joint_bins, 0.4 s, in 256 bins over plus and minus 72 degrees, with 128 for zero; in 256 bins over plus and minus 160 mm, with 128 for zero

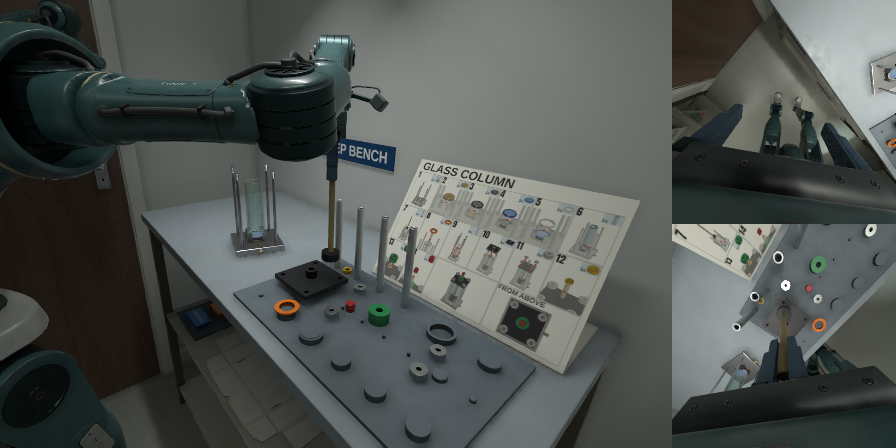R joints 95 92 -79 102 -87 106 -93, 345 -506 263, 0 0 -100, -97 -25 0, 11. L joints 109 39 -82 108 -70 104 -107, 393 137 338, 0 0 -100, 0 -100 0, 110. Torso joints 490. Base. Camera -299 -676 412, 91 22 -36, 25 -97 3

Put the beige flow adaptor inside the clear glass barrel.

134 104 137 123 133 142 149 0 128 128 128 128 128 128 128 255 128 128 128 128
